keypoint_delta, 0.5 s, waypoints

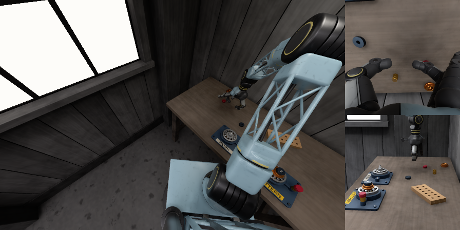R 505 736 638, 0 100 -1, -56 1 83, 48, tips 0 -38 159, 30 125 157, 0 34 160, -30 121 160. Base. Camera 1689, 0 81 58, 100 0 0

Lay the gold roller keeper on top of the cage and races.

R556506680502501509499500496t500501499i500499501m500501500r500504497 B500500500
